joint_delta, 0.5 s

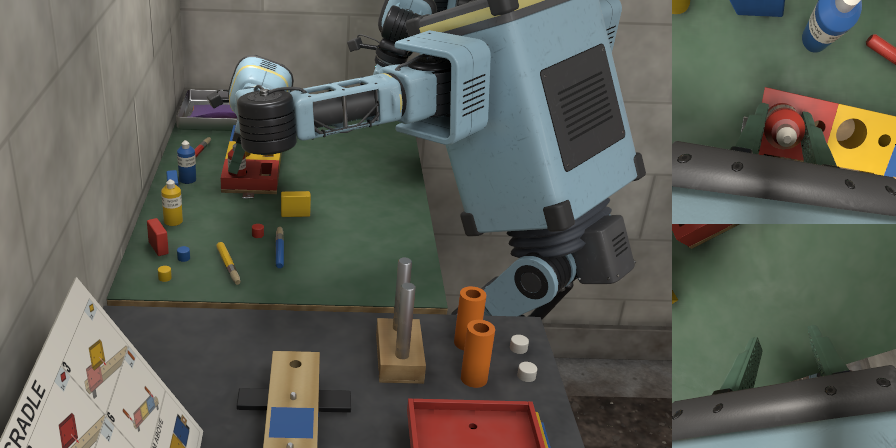R joints 118 -10 -84 111 -101 94 -94, 293 143 141, 21 15 -97, 57 -82 0, 54. L joints 111 76 -92 124 -114 85 -88, 443 408 58, 22 22 -95, 68 -73 -1, 37. Torso joints 410. Base. Camera -846 1510 898, 58 -64 -50, -73 -68 3

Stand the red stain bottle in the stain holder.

L500500500500500500500523 B500500500
